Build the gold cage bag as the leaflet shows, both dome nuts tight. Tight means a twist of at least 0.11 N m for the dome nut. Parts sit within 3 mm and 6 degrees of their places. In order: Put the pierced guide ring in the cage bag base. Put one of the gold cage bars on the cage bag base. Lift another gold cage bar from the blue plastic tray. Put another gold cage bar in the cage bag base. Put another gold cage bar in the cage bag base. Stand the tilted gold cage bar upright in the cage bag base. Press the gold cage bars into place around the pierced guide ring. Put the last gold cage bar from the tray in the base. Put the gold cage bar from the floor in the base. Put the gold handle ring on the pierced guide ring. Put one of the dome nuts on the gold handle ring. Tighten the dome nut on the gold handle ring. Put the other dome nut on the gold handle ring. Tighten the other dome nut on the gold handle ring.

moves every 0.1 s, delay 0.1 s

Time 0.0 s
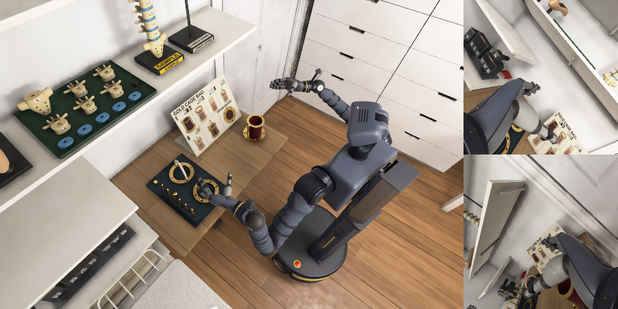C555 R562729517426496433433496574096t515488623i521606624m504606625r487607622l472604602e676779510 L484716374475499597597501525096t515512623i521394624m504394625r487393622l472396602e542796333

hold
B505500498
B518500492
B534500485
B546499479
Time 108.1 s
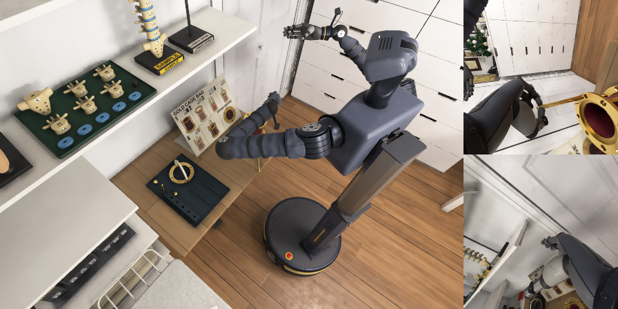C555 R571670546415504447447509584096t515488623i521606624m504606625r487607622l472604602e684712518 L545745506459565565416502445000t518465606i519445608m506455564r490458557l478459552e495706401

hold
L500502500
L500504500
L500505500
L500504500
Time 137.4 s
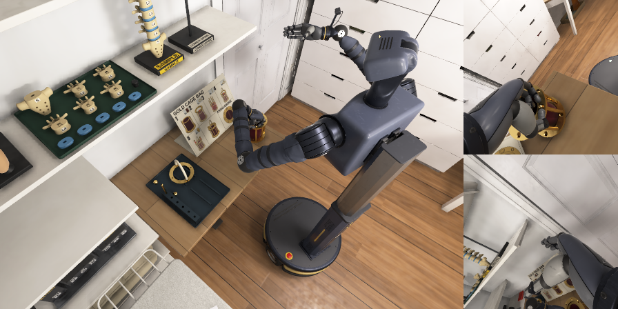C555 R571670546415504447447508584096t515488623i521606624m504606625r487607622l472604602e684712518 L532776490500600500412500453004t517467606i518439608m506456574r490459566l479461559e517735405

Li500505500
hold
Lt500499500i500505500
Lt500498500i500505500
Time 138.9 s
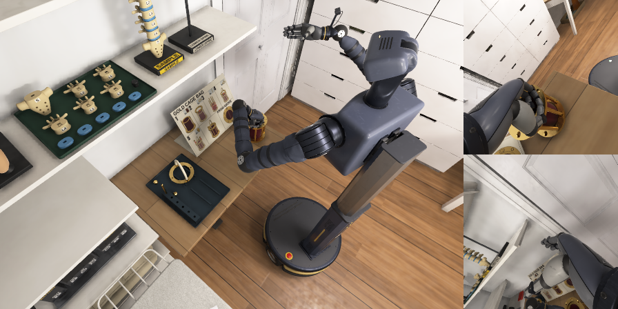C555 R571670546415504447447509584096t515488623i521606624m504606625r487607622l472604602e684712518 L532776490500600500412500453000t517460606i520449607m506456570r490459562l479461556e517735405

Lm500500497r500500497l500500498
Lm500500497l500500498
Lt501498499i500502499m500499498r500499498
Ll500499500
Lt500497499m500500501r499499501
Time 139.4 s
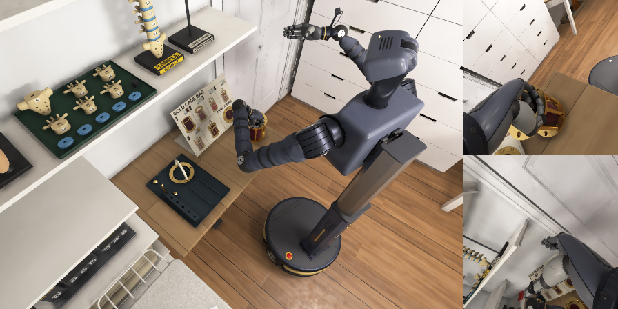C555 R571670546415504447447508584096t515488623i521606624m504606625r487607622l472604602e684712518 L532776490500600500412500453000t518460606i520449607m506456566r490459559l479460553e517735405

Lt500496498i500503499m500500501r499499500
L500499500m500500499l500500499
L500497500t501496498r500499498
L500494500i501503498l500500499
L500491500m500500499
L500490501
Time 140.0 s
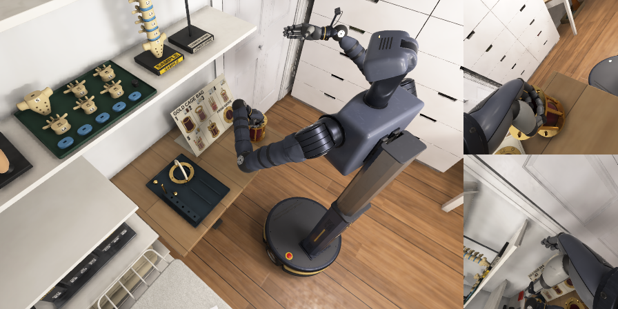C555 R571670546415504447447509584096t515488623i521606624m504606625r487607622l472604602e684712518 L532775490500600500412500453000t517460606i519449608m506456565r490458558l478459553e517735405

L501489501
L501491500
L500495500t501497499i500502499
Lm500500501r500500501l501500501
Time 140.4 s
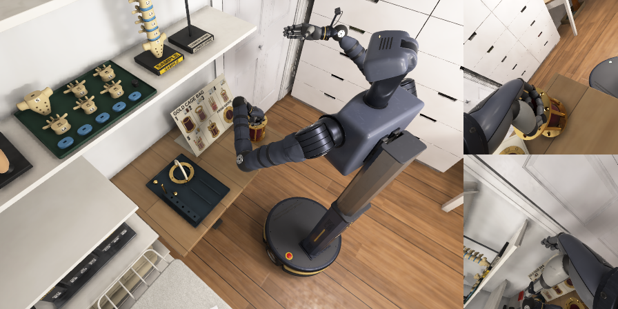C555 R571670546415504447447509584096t515488623i521606624m504606625r487607622l472604602e684712518 L532771490500600500412500453000t517460606i520449607m506456565r490458558l478459553e516734405

Lt500498499i500501499m500500502r500501502
Lm500500503
L499495498l500500501
L495485494r500500501e497498497
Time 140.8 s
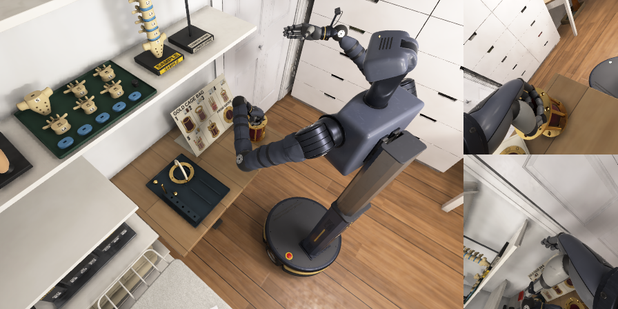C555 R571670546415504447447509584096t515488623i521606624m504606625r487607622l472604602e684712518 L532770490500600500412500453000t517460606i520449607m506456566r490458559l479459554e516734405

L492477491
L493477490
L494483492t500499499
L497492496
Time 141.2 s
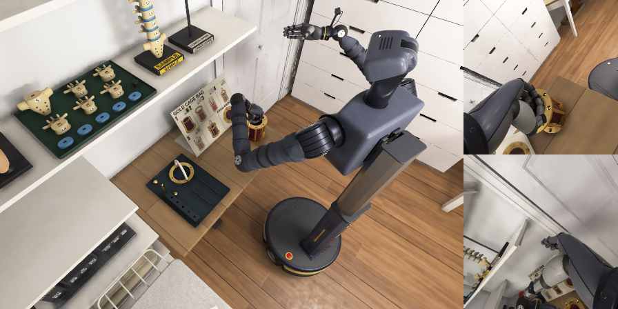C555 R571670546415504447447508584096t515488623i521606624m504606625r487607622l472604602e684712518 L530762487500600500412500453000t517460606i520449607m506456567r490458560l478459554e514732403

hold
hold
hold
Lt501502503i499497504m500501501
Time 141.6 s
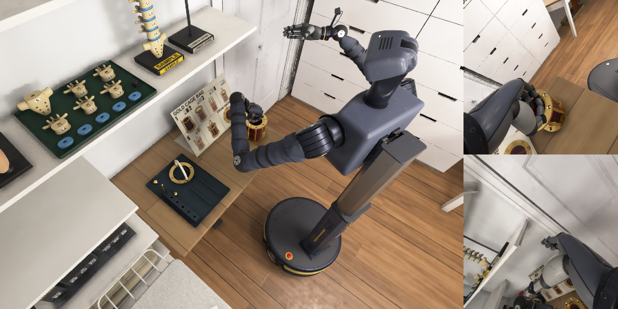C555 R571670546415504447447509584096t515488623i521606624m504606625r487607622l472604602e684712518 L529760486500600500412500453000t517460606i520449607m506456568r490458560l478459554e513732403

Lt500512512i496481516m500500502r500501501l501501501
Lt495533519i496459519m500501503r500500502l500500502
Lt496543514i496452510m500500505r500500502l501501503
Lt498538504i499467499m500500505r500500502l500501504
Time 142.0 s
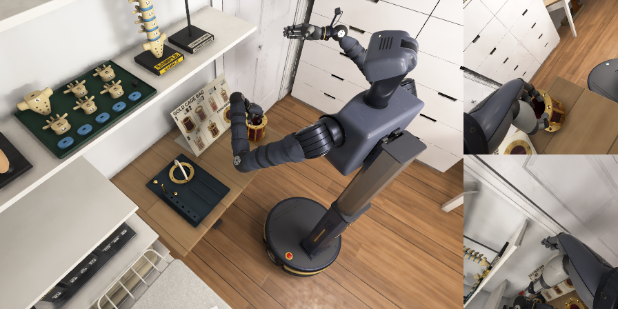C555 R571670546415504447447509584096t515488623i521606624m504606625r487607622l472604602e684712518 L529760486500600500412500453030t515482623i515418627m506457570r490459562l478460556e513732403

Lt501520498i500485496r500500502l501501503
Lt502509498r500500502l500500502
Lt501504499r500500502
hold
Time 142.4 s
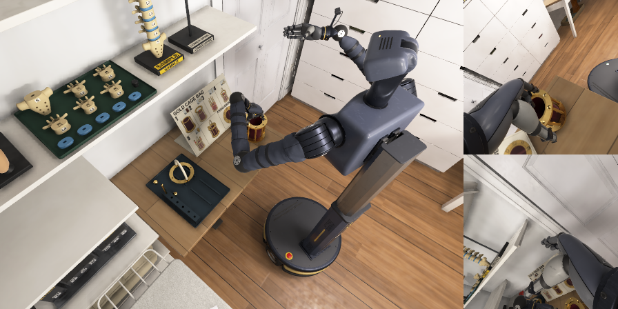C555 R571670546415504447447509584096t515488623i521606624m504606625r487607622l472604602e684712518 L529760486500600500412500453069t515512623i515399625m506456574r490459564l479461559e513732403

Lr500501501
L499500499500499500500t500492501i500502500r500501501
L490500493501493498500t500483501i500511500
L479500484502486496500t500484501i500510500
L469500474503478493500t499487500i500507499
L461500468505473491500t499486500i500508499
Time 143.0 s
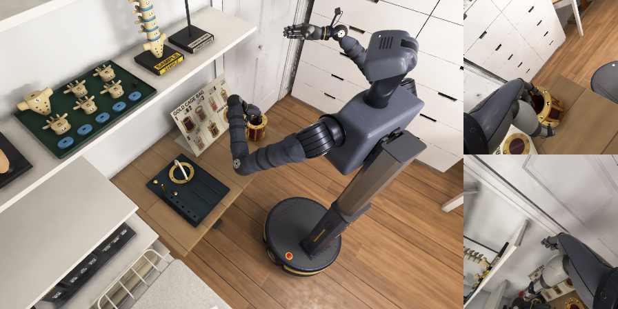C555 R571670546415504447447509584096t515488623i521606624m504606625r487607622l472604602e684712518 L525760483503600502417503444050t515498624i515409626m506456574r490460566l478461559e512732397

L458500465505471491500t500486500i500511500
L458500466505470491500t500488500i500512500
L458501467505470491500t500491500i500512500e513501448
L458501466505470491500t500501500i500502500e518502454
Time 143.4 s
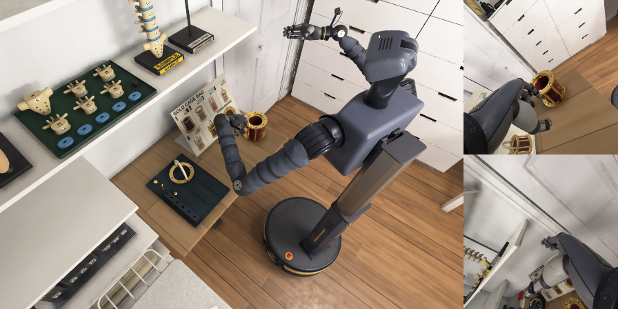C555 R571670545416504447447508584096t515488623i521606624m504606625r487607622l472604602e684712518 L509760469513598513448518416029t515482624i515420625m506456574r490460566l478461559e514732372

L459501466505470491500t501496499i501506499m500500497r500500498l500500498
L459501466504470491500t500498500i500504500m499500500r500500501l501500500
L458502466504470490500t500498500i500504500r499500500
L459502466505470491500i500500501m500500502r500500501l500500501
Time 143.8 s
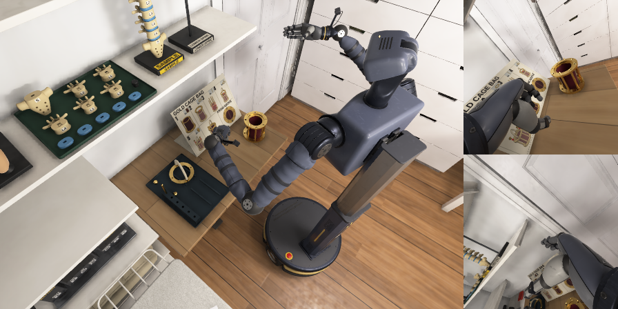C555 R571670546416504447447508584096t515488623i521606624m504606625r487607622l472604602e684712518 L491760455517595527492529405021t515478624i515428625m506456573r490460565l479461558e522733354

L459502466505470491500t500498500i500503500
L460501466504470491500t501493499i501507499m500500498r500500498l500500498
L460501466504470491500t500499500i500503499m500500499r500500501l501500500
L460502467505470491500i500499500m500500501r500500501
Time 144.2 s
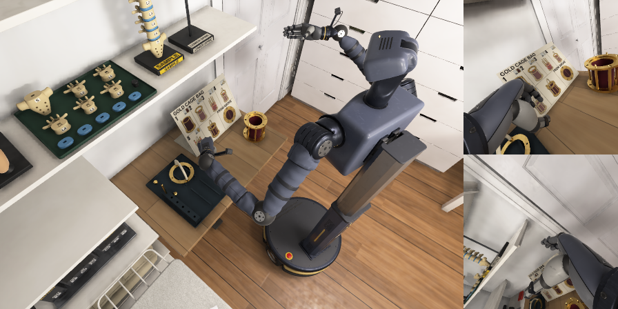C555 R571670546416504447447509584096t515488623i521606624m504606625r487607622l472604602e684712518 L474760440514590542538534414017t515476624i516431625m506456574r490460565l478461559e532734346

L462503469505470491500r500500501l500500501
L465503471504470490500m500500501
L464505470504470491500i499499500
L462507469504471491500e509510509
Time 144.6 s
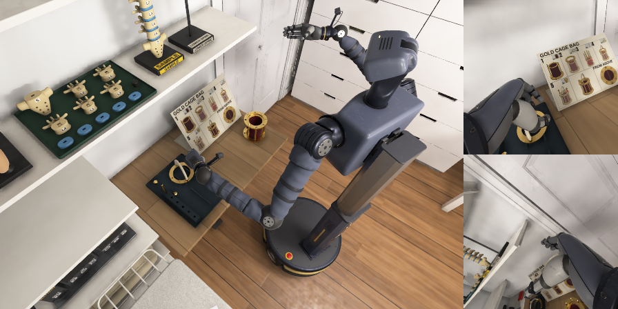C555 R571670546415504447447509584096t515488623i521606624m504606625r487607622l472604602e684712518 L458760426505584553575532442018t515476624i516430625m506457575r490460566l479461559e539737343

L461510468505471491500
L459512468505470491500
L460514468504470491500
L461514469504470491500
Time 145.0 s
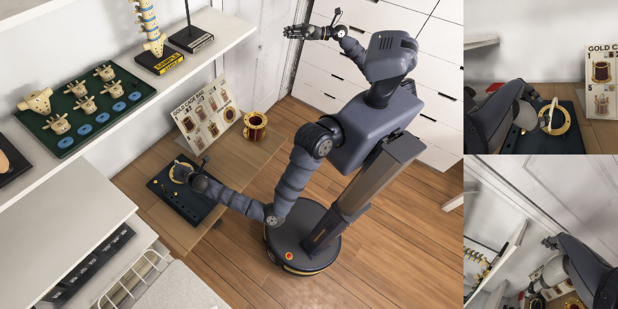C555 R571670546415504447447508584096t515488623i521606624m504606625r487607622l472604602e684712518 L440764412492580559596523482019t515477624i515430625m506457574r490460566l478461559e541741348

L462514471504470491500
L464513473504471491500
L470511478503476492500
L478509484502482494500
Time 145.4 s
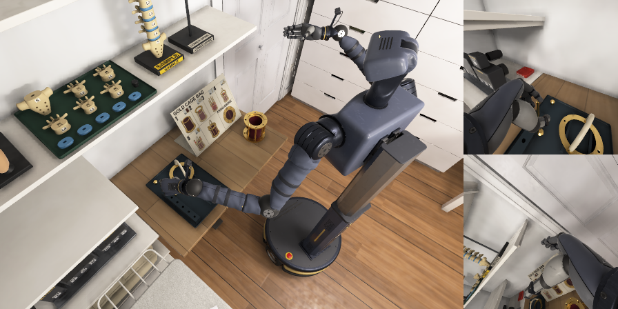C555 R571670546415504447447509584096t515488623i521606624m504606625r487607622l472604602e684712518 L424769398476578558596510525019t515477624i515429625m506457574r490460566l478461559e537744360

L488505492501489497500
hold
hold
hold
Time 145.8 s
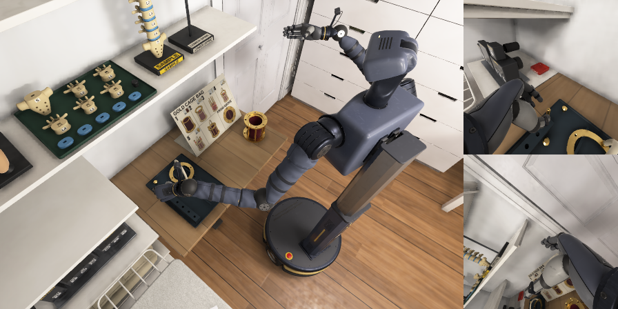C555 R571670546415504447447509584096t515488623i521606624m504606625r487607622l472604602e684712518 L418771393470578556591504542019t515477624i515429625m506457574r490460566l478461559e534745366

hold
hold
L497506504t500495500i500505500
L495511507
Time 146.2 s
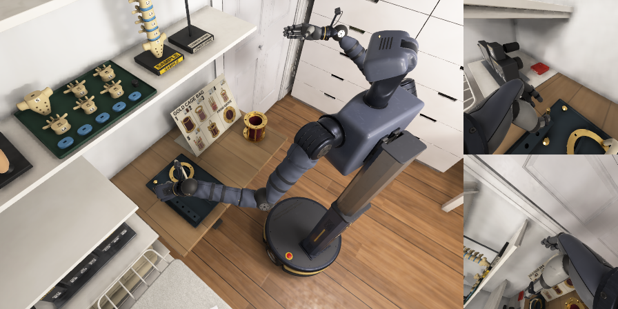C555 R571670546415504447447509584096t515488623i521606624m504606625r487607622l472604602e684712518 L418771393470578555591504542019t515477624i515429625m506457574r490460566l478461559e534745366

L495513509i500505500
L496511508t500496500i500505500
L498507505i500505500
Lt500496500i501505500
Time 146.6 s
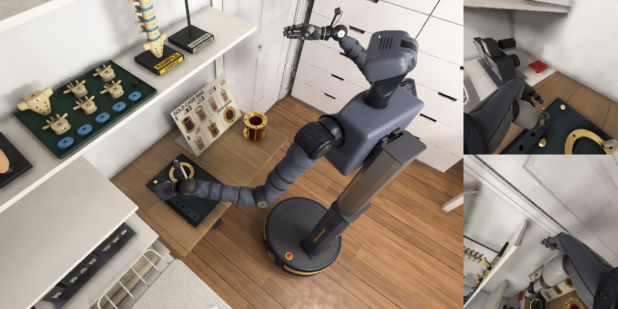C555 R571670546415504447447509584096t515488623i521606624m504606625r487607622l472604602e684712518 L416776396471578556591504542011t515471624i515435625m506457574r490460566l478461559e532745369

Lt500496500i501505500
Lt500496500i501505500
Lt500496500i500505500
Lt499496500i500505500
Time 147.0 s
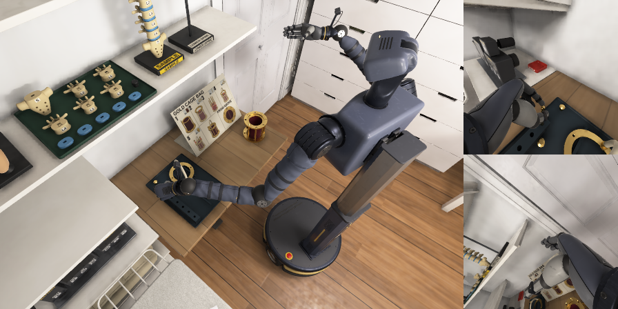C555 R571670546415504447447508584096t515488623i521606624m504606625r487607622l472604602e684712518 L416776396470578556591504542003t515467624i516441626m506457574r490460566l478461559e532745370

Lt499498500i500505500
Lt500497499i501504498m500500499r500500499
Lt501496499i501504498m500500497r500500497l501500498
L500499500t501493498i501506498
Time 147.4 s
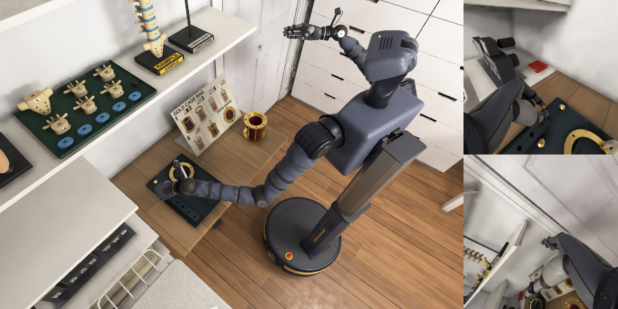C555 R571670546415504447447509584096t515488623i521606624m504606625r487607622l472604602e684712518 L416776396470578555591504542000t515466625i516444626m506457574r490460566l478461559e532745370

L499489502499500499500m500500497r500500497l501500497
L499477504497501498500m500500497r500499498
L503469509497502499500i501507498m500500497r500499498l500499498
L510468515497504499500r500499498
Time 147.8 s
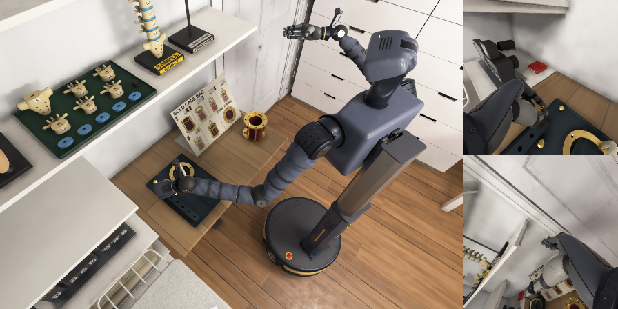C555 R571670546415504447447509584096t515488623i521606624m504606625r487607622l472604602e684712518 L415772397472579554591504542000t515465624i516444626m506456570r490460562l479461556e531744370

L520468523498507499500m500500498l500499498
L528468528499510500500
L532469531500511500500
L532469532501511500500
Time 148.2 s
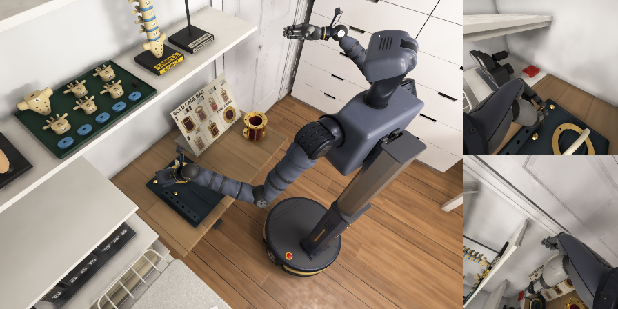C555 R571670546415504447447509584096t515488623i521606624m504606625r487607622l472604602e684712518 L423759406477581554594504533000t515465624i516445626m506456568r490459560l479459554e532745369

L533470533501511499500
L533471533500512499500
L534473534500511500500
L535476535500511500500
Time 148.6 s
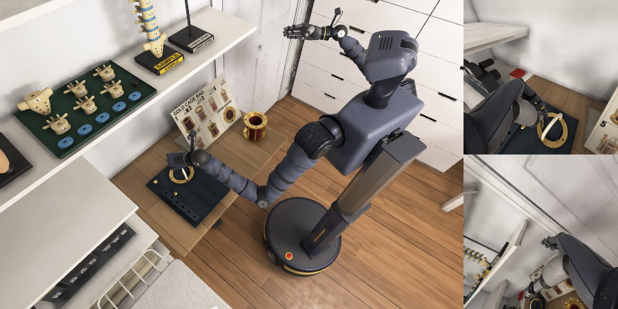C555 R571670546415504447447509584096t515488623i521606624m504606625r487607622l472604602e684712518 L437746420486581557598504518000t515465624i516445626m506456567r490459560l479459554e534746369

L537482537501512499500
L537488538501513499500
L538494539500512500500
L538498539500511500500
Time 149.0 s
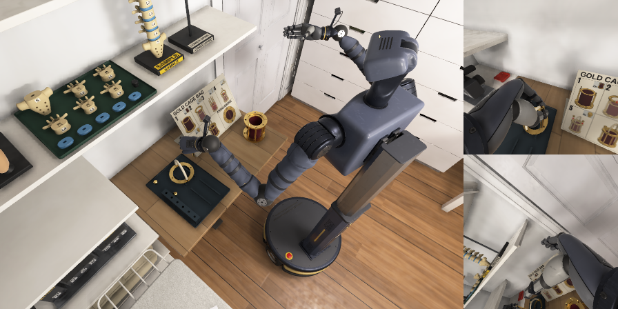C555 R571670546415504447447509584096t515488623i521606624m504606625r487607622l472604602e684712518 L452738436496581558600504501000t515465624i516445626m506456567r490459560l479459554e534747372

L539499539501511500500
L539500538501512499500e504503509
L539500538500511499500
L538499538500511500500
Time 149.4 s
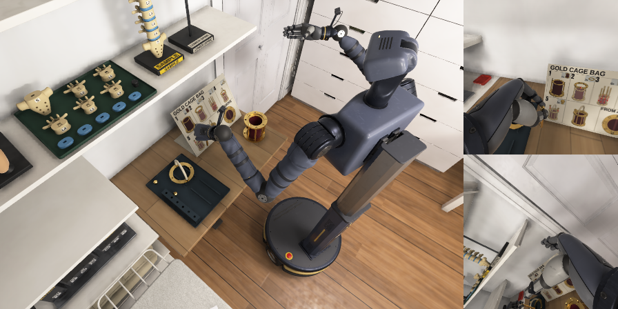C555 R571670546415504447447509584096t515488623i521606624m504606625r487607622l472604602e684712518 L469737454506581558599504485000t515465624i516445626m506456567r490459560l479459554e537749376

L538499539500511500500
L539500539500511500500
L539500539500511500500
L539500539501511500500
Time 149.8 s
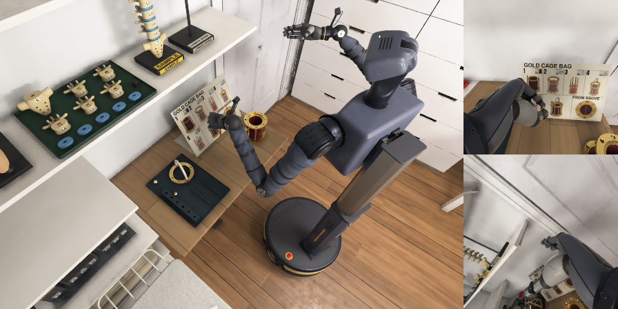C555 R571670546415504447447509584096t515488623i521606624m504606625r487607622l472604602e684712518 L485737471515581556595504470000t515465624i516445626m506456567r490459560l479459554e538750384

L539500539501511500500
L539499538500511499500
L538499538500511499500
L537500538500511500500
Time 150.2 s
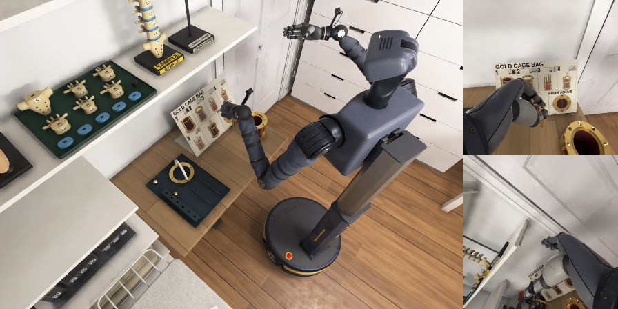C555 R571670546415504447447509584096t515488623i521606624m504606625r487607622l472604602e684712518 L502737488524581553589504455000t515465624i516445626m506456567r490459560l479459554e540750394

L532501533500509500500e493495515
L525501525501507500500e489494508
L513504512
L504506503
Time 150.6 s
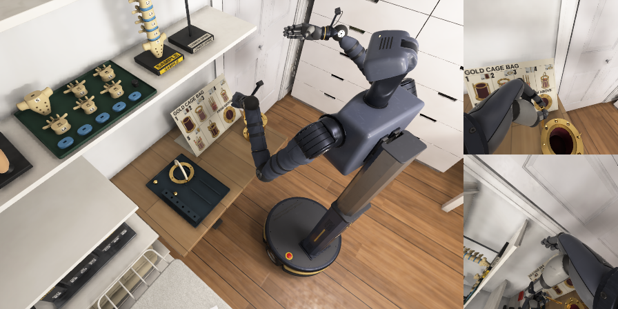C555 R571670546415504447447509584096t515488623i521606624m504606625r487607622l472604602e684712518 L515738502531581550582504443000t515465624i516445626m506456567r490459560l479459554e538749401

L501507499
L500507499
L500505500
hold
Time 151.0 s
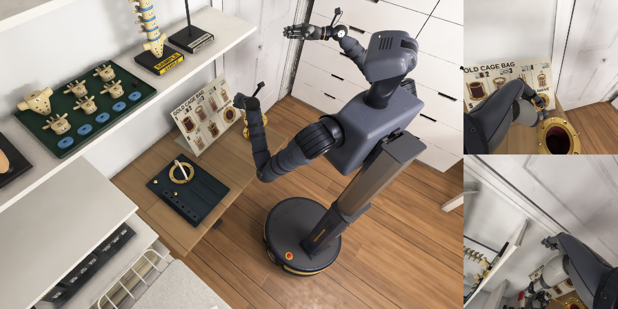C555 R571670546415504447447509584096t515488623i521606624m504606625r487607622l472604602e684712518 L517741503531581550582504442000t515465624i516445626m506456567r490459560l479459554e539749400

hold
hold
L500502500
L501503500
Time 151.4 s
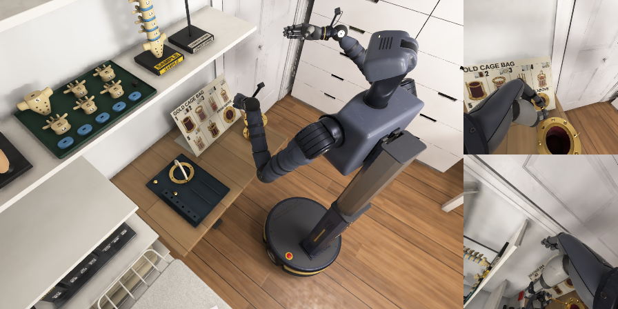C555 R571670546415504447447509584096t515488623i521606624m504606625r487607622l472604602e684712518 L516741503531581550582504442000t515465624i516445626m506456567r490459560l479459554e539749400

L501504500501501500500
L501505500
L500506500
L500505500
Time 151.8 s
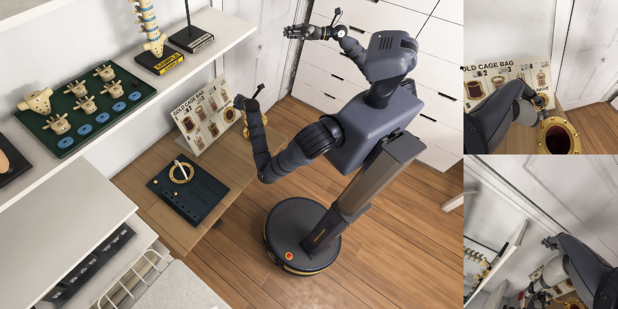C555 R571670546415504447447509584096t515488623i521606624m504606625r487607622l472604602e684712518 L517743503532580550581505442000t515465624i516445626m506456567r490459560l479459554e540750399

L500505500
L500505500
hold
L500501499
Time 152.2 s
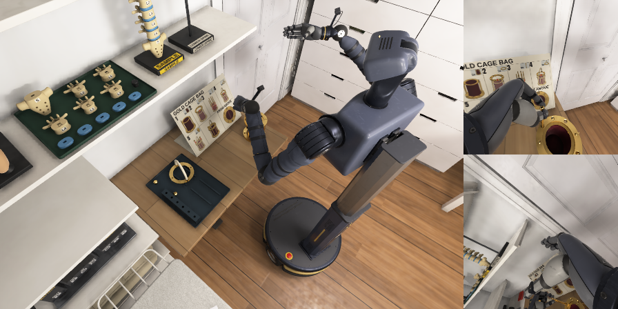C555 R571670546415504447447509584096t515488623i521606624m504606625r487607622l472604602e684712518 L517745503532580550581505442000t515465624i516445626m506456567r490459560l479459554e541750398

hold
hold
hold
hold
L501511500t502494499i501506498
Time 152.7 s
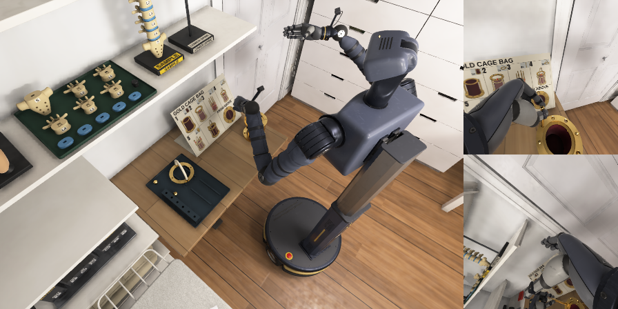C555 R571670546415504447447509584096t515488623i521606624m504606625r487607622l472604602e684712518 L517746503532580550581505442000t515465624i516445626m506456567r490459560l479459554e541750398

L501523501
L501533501500499499500t501495499i501505499m500500501l500500501
L501536500
L501531500r500500501
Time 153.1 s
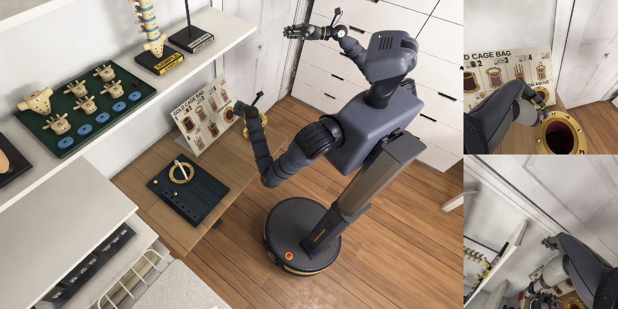C555 R571670546415504447447509584096t515488623i521606624m504606625r487607622l472604602e684712518 L517756503532580550582504442000t516465625i516444626m506456568r490459560l479459555e544752395

L500522500m500500501
L500516499l501501501
L500512499m500500501
L500507500i500505498
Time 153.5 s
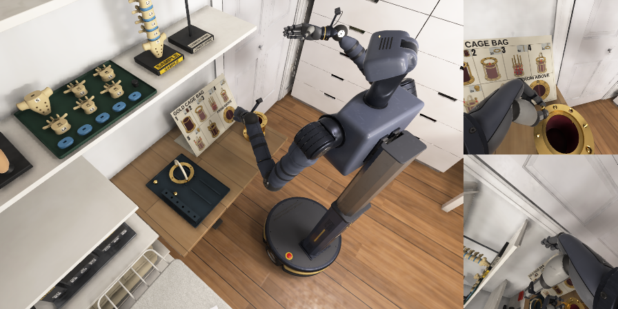C555 R571670546415504447447509584096t515488623i521606624m504606625r487607622l472604602e684712518 L517765503532580551582504442000t516465625i516445626m506456569r490459561l479460556e547753392

Lr500500501
hold
hold
hold
